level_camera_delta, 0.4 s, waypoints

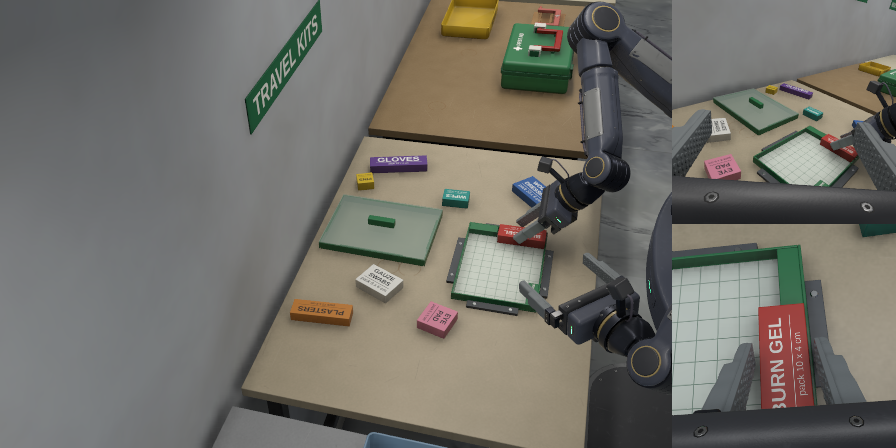R 328 1082 1275, -63 75 18, 29 1 96, 45. L 297 863 900, -41 7 91, 91 -6 41, 110. Base. Camera 1117, -4 63 77, 100 6 0

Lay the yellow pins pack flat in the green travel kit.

R500488500 L500500500500500500500
